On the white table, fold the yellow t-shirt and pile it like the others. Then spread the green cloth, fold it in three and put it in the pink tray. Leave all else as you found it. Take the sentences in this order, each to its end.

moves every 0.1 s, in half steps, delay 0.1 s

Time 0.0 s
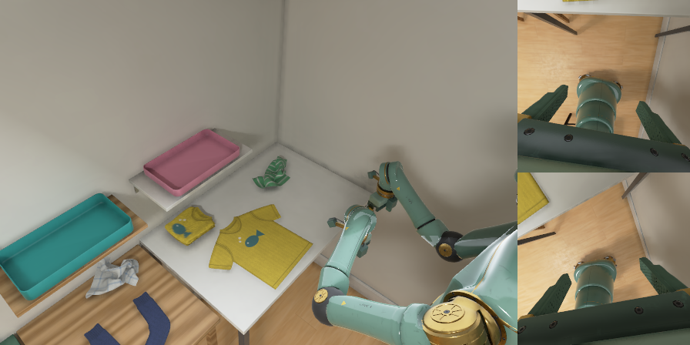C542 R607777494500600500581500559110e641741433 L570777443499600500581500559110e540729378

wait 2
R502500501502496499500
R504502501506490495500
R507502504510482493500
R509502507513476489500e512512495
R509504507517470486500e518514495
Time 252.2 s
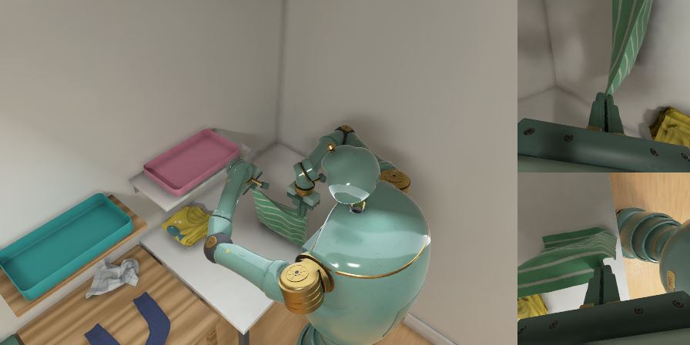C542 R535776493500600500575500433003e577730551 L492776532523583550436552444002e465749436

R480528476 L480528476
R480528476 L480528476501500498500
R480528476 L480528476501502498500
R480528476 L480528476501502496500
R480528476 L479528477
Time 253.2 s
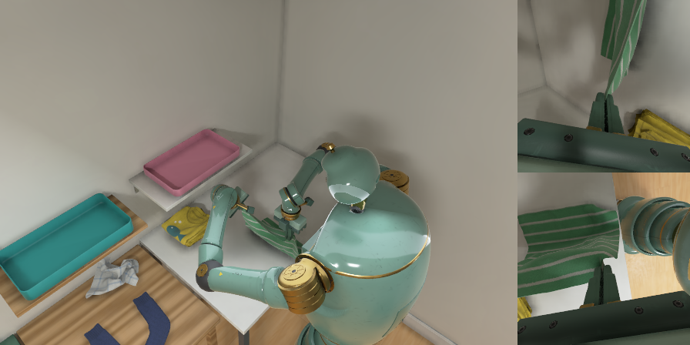C542 R524791481500600500575500433003e561744541 L481791520527581552437556446002e460761419

R481530474 L478530475
R479530473 L478530475501502496500
R479530473 L479532473501502496500
R478530475 L479532473501500496500
R478530475 L476532474501500496500
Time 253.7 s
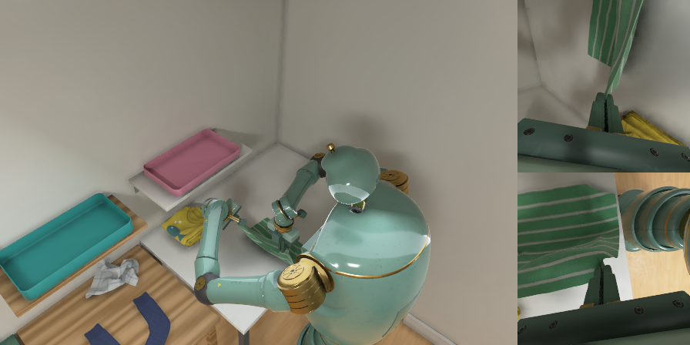C542 R517801474501600500575499433003e556751534 L474801512530579553439559447002e459766411

R479532473 L477532472
R479532473 L477532472503500497500
R477530472 L479532473
R477530472 L476532474501500496500
R479532473 L478532475
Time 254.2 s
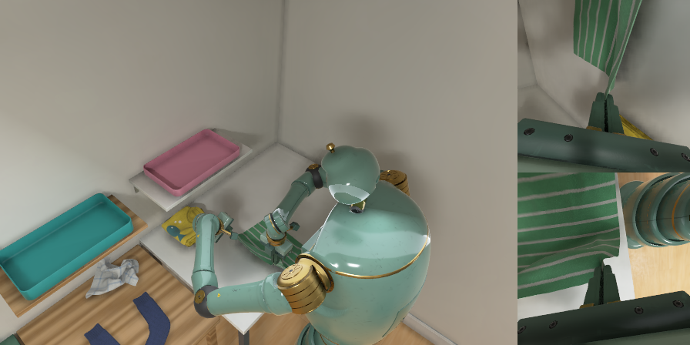C542 R511809467501600500575499433003e551757526 L468810505532577555440562448002e460770403

R478530475 L478530475501500496500
R478530475 L479530473
R480528476 L478528475501502496500
R481528474 L478528475
R480528476 L480526476499500498500
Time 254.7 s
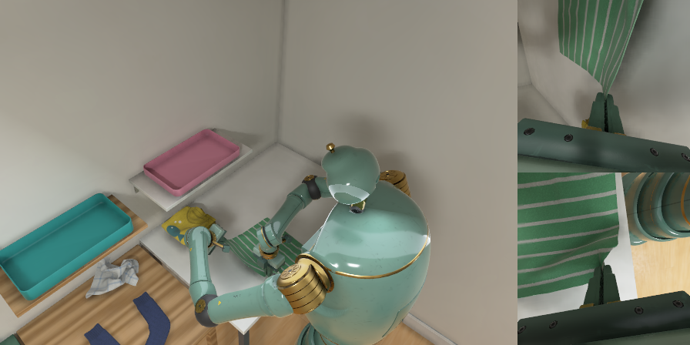C542 R505818460501600500575499433003e548763517 L462818498536576555442564449002e461772398

R480528476 L480526476
R480526476 L480526476499500498500
R480526476 L479524477
R479526477 L481524478501500498500
R483524479 L483522479499500498500
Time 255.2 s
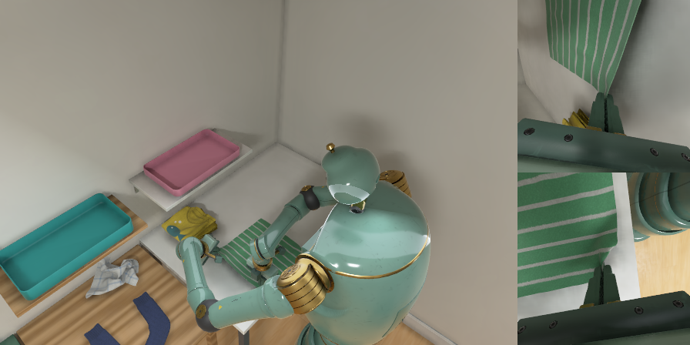C542 R499826453501600500575499433003e545768508 L456825492537575554444565449002e462774395

R489512487 L489514487
L495504494500500500500
R502500501
L502498501
hold
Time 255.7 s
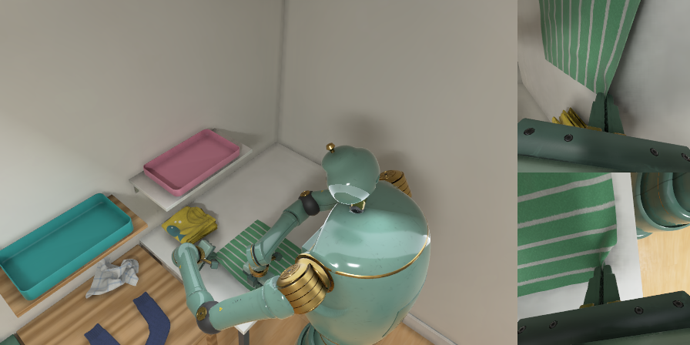C542 R496829450500600500575500433003e544769504 L453829489538575554445565449002e462775394

hold
R501504498e506508495 L501502498
R501510498 L501504498
R500510500501500502500
R502510501501500502514 L500500500500500500515
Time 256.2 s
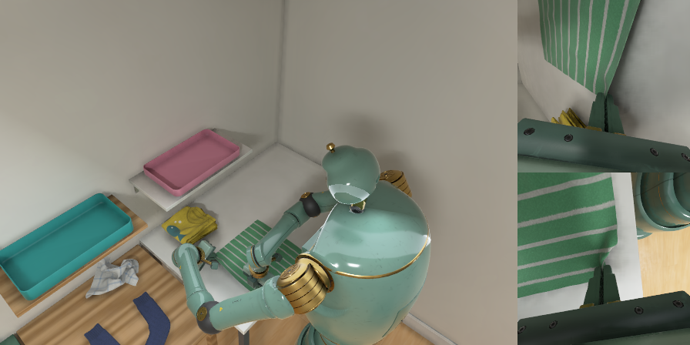C542 R496831450500600500575500433003e545771503 L453829489538575554445565449002e462775395

R505506497500500500509 L499496498500500500510
R508502494500500500509 L499494498500500500510
R511498491 L497494497
R512498489500500500523 L497496495
R512498489 L494496492
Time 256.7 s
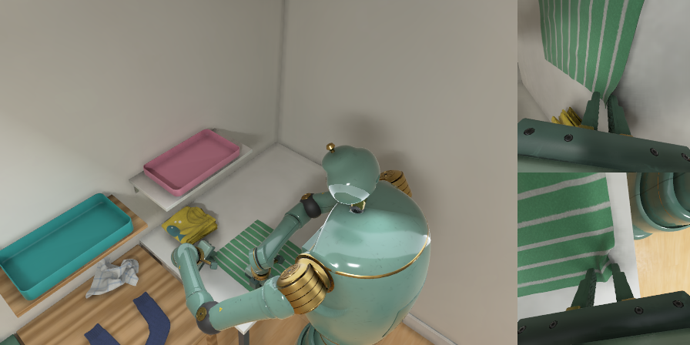C542 R498832449499600500575501433026e546772503 L453829488538575554445565449014e462774394

R511498491 L491498489
R507494496 L486498483
R502488499 L485496481
R500478500 L483490480500500500503
R500470500 L483484480500500500506
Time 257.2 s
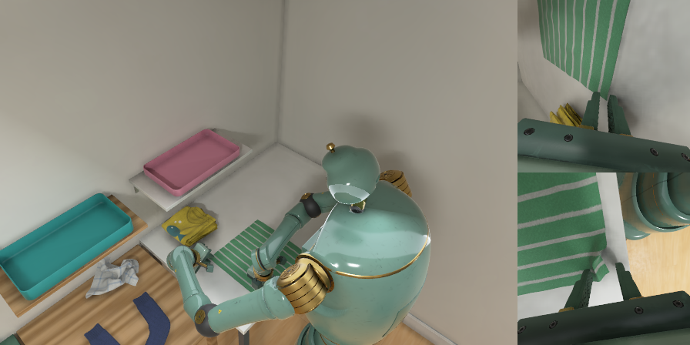C542 R500831447500600500575501433038e546771503 L449828485538575554445565449014e461774392

R499460504 L486472483
R500454508 L491462489500500500506
R505452512 L493454494
R506452514 L499454498
R504470509 L501470498
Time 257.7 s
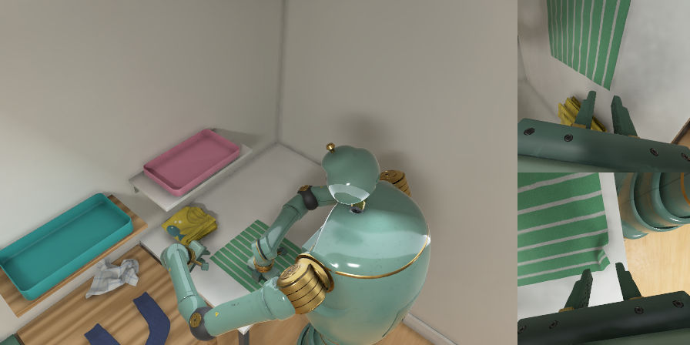C542 R500818449499600500575501433038e543765507 L446818481538575554445565448026e458770388

R501490502 L502490501
hold
hold
R502516501500500500490
R501532502500500500480
